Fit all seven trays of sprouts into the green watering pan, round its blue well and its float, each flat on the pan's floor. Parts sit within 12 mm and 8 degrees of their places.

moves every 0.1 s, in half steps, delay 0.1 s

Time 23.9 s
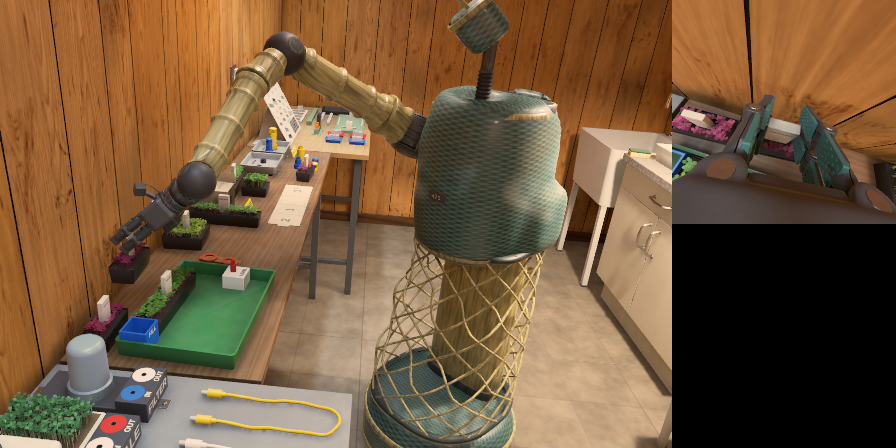C523 R385639546425566501501500600035e467542641

R530452528500472500500
R532470528500466498500
R532484526500464498500
R532490526500462500500
R530494524500462500500
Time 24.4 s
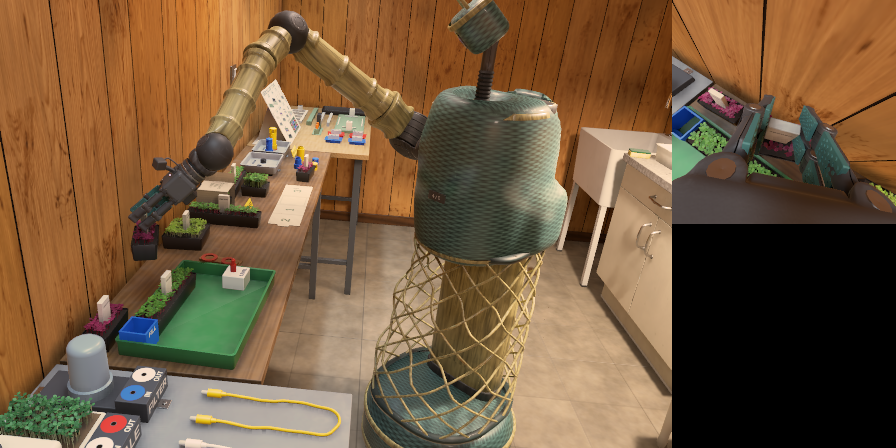C523 R393629554428567479472500596035e468530662

R530496524500462498500
R530500524500462498500
R529500522500462500500
R529500522500462500500
R529498522500462500500e498498563
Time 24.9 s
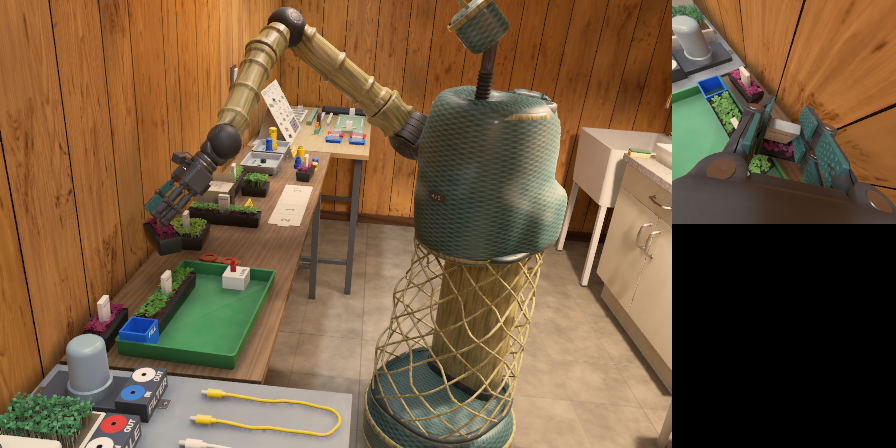C523 R401629560440566455440500580035e465528683

R530500524500464500500e504494556
R530498524500464498500
R530500524500462498500
R530498524500462500500
R531502524500462500500
